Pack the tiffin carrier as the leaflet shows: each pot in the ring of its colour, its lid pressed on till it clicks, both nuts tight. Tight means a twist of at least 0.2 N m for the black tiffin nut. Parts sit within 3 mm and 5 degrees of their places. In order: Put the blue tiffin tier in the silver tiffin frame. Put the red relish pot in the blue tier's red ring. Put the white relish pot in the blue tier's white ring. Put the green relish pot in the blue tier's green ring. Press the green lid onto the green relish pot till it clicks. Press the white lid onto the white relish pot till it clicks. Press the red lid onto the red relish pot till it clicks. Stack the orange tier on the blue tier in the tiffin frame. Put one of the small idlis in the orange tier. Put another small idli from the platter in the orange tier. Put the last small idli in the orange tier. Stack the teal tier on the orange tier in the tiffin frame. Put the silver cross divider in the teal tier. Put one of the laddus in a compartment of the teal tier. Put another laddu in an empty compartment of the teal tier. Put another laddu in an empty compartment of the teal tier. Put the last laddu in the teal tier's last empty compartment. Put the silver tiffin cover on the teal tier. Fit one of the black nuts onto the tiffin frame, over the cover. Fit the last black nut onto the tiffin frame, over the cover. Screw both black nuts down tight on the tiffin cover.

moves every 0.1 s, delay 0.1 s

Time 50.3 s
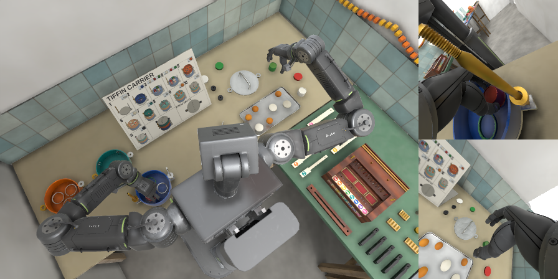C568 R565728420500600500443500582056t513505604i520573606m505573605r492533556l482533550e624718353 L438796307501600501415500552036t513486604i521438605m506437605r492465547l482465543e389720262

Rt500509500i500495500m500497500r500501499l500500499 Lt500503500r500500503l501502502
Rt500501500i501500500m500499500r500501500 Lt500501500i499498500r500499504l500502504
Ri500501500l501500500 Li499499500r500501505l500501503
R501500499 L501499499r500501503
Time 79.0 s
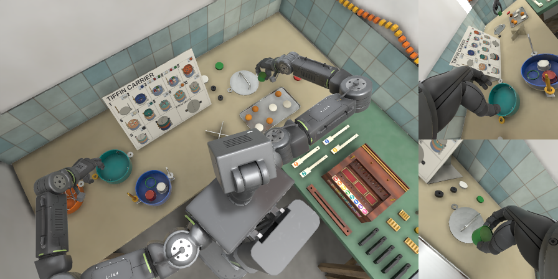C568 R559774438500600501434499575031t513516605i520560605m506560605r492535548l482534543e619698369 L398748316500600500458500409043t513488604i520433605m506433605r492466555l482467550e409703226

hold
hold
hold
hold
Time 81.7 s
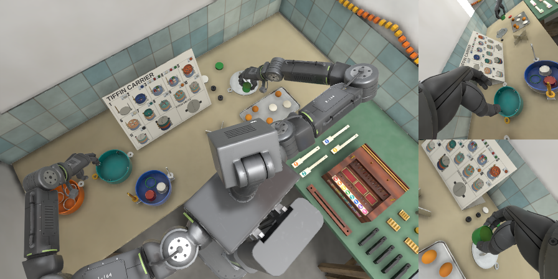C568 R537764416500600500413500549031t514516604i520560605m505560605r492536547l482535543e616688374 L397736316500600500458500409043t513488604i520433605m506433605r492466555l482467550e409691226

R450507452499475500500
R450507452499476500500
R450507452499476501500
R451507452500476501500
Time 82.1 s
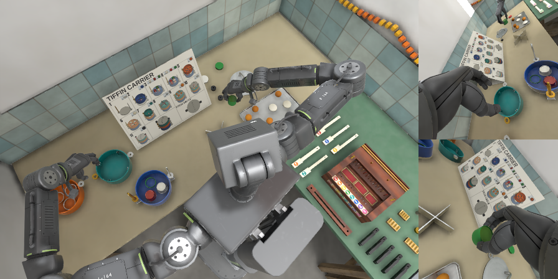C568 R521767400501600500403501523031t513516605i520560605m505560605r492536547l482535543e609695383 L397736316500600500458500409043t513488604i520433605m506433605r492466555l482467550e409691226

R451507452500476501500
R451507452500476500500
R451507452500476500500
R450507452500476500500e447532528
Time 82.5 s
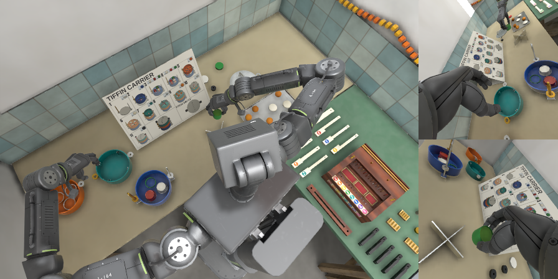C568 R504770385501600500400501496031t513516605i520560605m505560605r492536547l482535543e597706392 L397736316500600500458500409043t513488604i520433605m506433605r492466555l482467550e409691226

R450507453500476501500e442532524
R451506453500476501500e437530520
R451506452499476500500e434528516
R451506452500476500500e430526511
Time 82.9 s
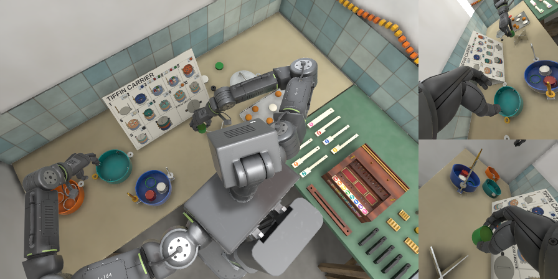C568 R488772370501600500405501469031t513516605i520560605m505560605r492536547l482535543e577716399 L397736316500600500458500409043t513488604i520433605m506433605r492466555l482467550e409691226

R451507452500476500500e428523506
R451507452500476501500e427520501
R451507452500476501500
R451507453500476501500
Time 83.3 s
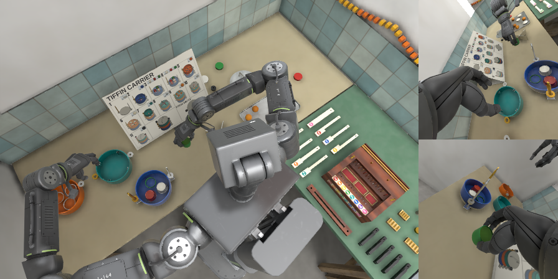C568 R471775354501600500417501444031t513516605i520560605m505560605r492536547l482535543e553723401 L397736316500600500458500409043t513488604i520433605m506433605r492466555l482467550e409691226

R451506453500476501500
R452506453499476501500
R452507453499476501500
R452507453500476501500
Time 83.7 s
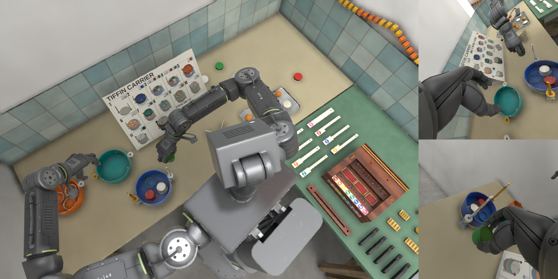C568 R455777339501600500436501423031t513516605i520560605m505560605r492536547l482535543e529727394 L397736316500600500458500409043t513488604i520433605m506433605r492466555l482467550e409691226

R453510454500477501500
R459521461500480501500
R468532469499484501500
R481535481
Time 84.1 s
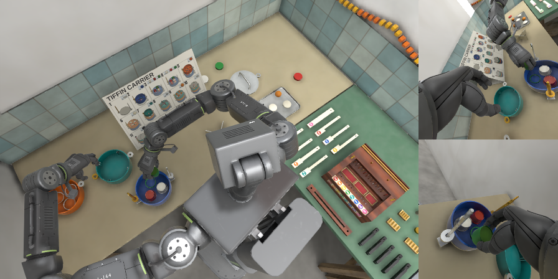C568 R440782324501600500457501410031t513516605i520560605m505560605r492536547l482535543e510731381 L397736316500600500458500409043t513488604i520433605m506433605r492466555l482467550e409691226

R492531490500495501500
R498520497
R501511500
hold
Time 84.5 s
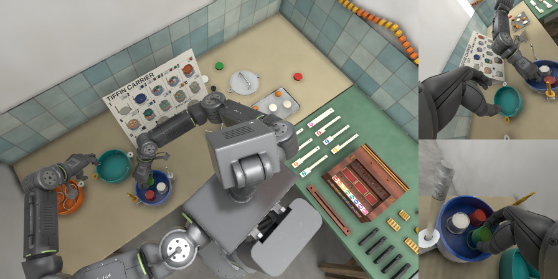C568 R436792321501600500463500407031t513516605i520560605m505560605r492536547l482535543e507735376 L397736316500600500458500409043t513488604i520433605m506433605r492466555l482467550e409691226

hold
hold
hold
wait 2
R503499501
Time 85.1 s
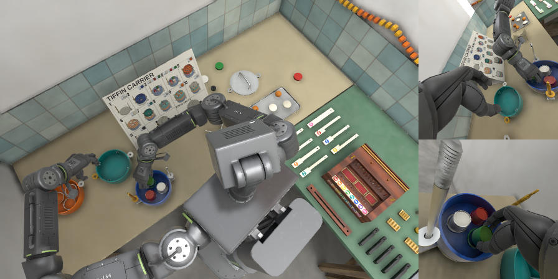C568 R436792321500600500463500407031t513516605i520560605m505560605r492536547l482535543e508735376 L397736316500600500458500409043t513488604i520433605m506433605r492466555l482467550e409691226

Re500497502
hold
hold
hold
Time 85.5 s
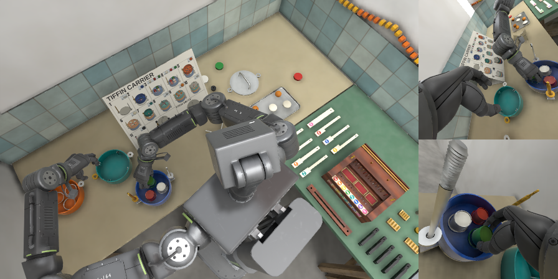C568 R437792321500600500463500407031t513516605i520560605m505560605r492536547l482535543e508735376 L397736316500600500458500409043t513488604i520433605m506433605r492466555l482467550e409691226

hold
R502501500500500501500
R502503499501500502500
R502505499
R502506499501500502500
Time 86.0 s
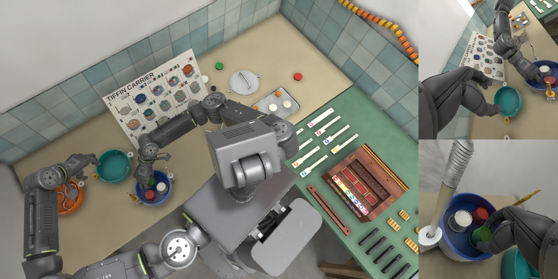C568 R437793321499600501463500407031t513516605i520560605m505560605r492536547l482535543e508735376 L397736316500600500458500409043t513488604i520433605m506433605r492466555l482467550e409691226

R501507499
R501508499
hold
R502503500
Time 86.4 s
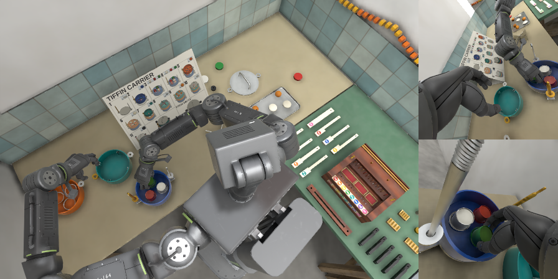C568 R437796321498600501463501407031t513516605i520560605m505560605r492536547l482535543e508736375 L397736316500600500458500409043t513488604i520433605m506433605r492466555l482467550e409691226

R502501500500500501500
R502500500
hold
hold
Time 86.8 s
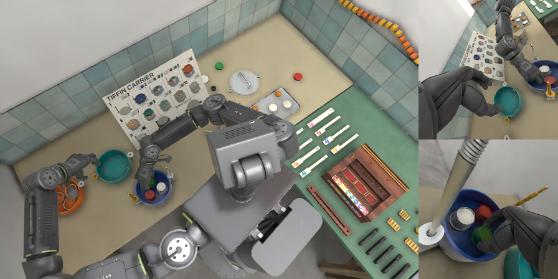C568 R437796321497600501463500407033t513515605i520560605m505560605r492536547l482535543e509736375 L397736316500600500458500409043t513488604i520433605m506433605r492466555l482467550e409691226

Rt500510498i499496499m500495498
Rt501500500i500499500m500499500
Rt500499500i500501500m500501500
R501500500t500499500i500502500m500502500
Rt500499500i500502500m500502500
Rt500498500i500503500m500503500
Rt500496500i500504500m500505500r500500502l500498502
Rt500497500i500504500r500499503l500499502
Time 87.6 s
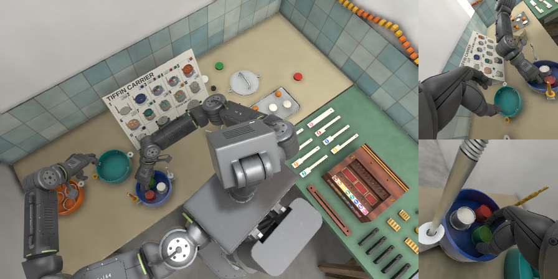C568 R437796321498600501463500407040t513512605i520564605m505565605r492536547l482535543e509737375 L397736316500600500458500409043t513488604i520433605m506433605r492466555l482467550e409691226

Rt500499500r500498506l501498504
Rr500500504l500500503
R501496500r500500502l500500502
R502491500r500500502l500500501
